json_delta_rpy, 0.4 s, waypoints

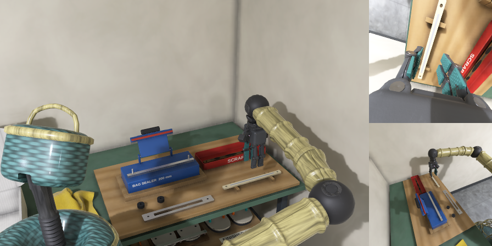R 801 -350 944, 1 1 -100, 76 64 1, 45. Camera -472 -502 1777, 84 28 -47, 30 -95 -3

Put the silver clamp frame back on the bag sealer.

{"arm": {"position": {"x": -7.2, "y": -5.1, "z": -1.7}, "rotation": {"roll": -0.1, "pitch": 0.6, "yaw": 0.0}}}
